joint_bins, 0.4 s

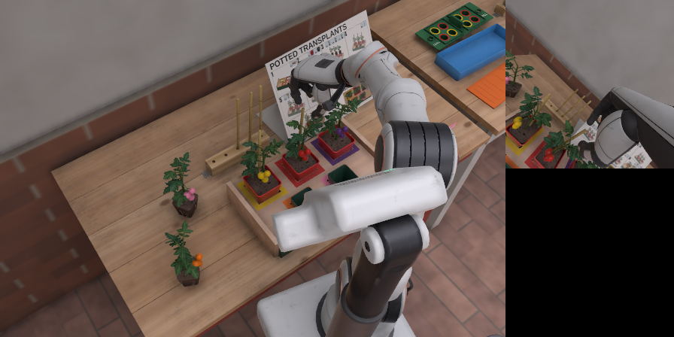R joints 26 2 119 39 43 -95, 586 -121 1112, 10 -2 -99, 93 37 9, 23, tips 21 36 176, 21 98 178, 9 61 105, -14 57 94, -30 56 84. Torso joints 595. Base. Camera -211 353 2119, 54 -22 -82, -37 -93 0

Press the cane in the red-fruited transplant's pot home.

134 124 137 133 129 116 41 128 128 128 128 128 128 128 128 128 128 128 128 128 128 128 128 128 128 128
